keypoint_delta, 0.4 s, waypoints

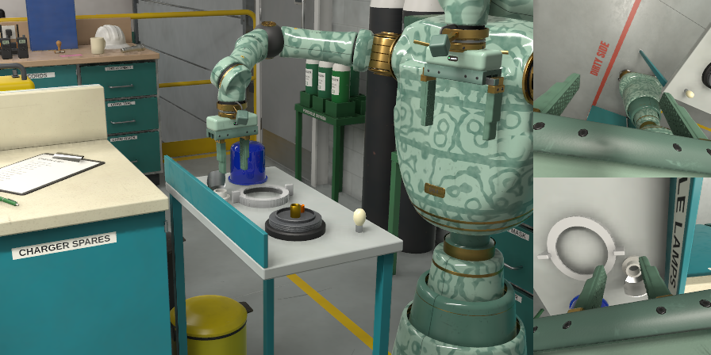R -78 463 1559, 1 100 -1, -85 0 -52, 46. L 301 253 1078, 0 100 0, -61 0 79, 110. Base. Camera 1435, 0 30 95, 100 0 0

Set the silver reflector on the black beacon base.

R468505529494501510504501495 L500500500 B500500500
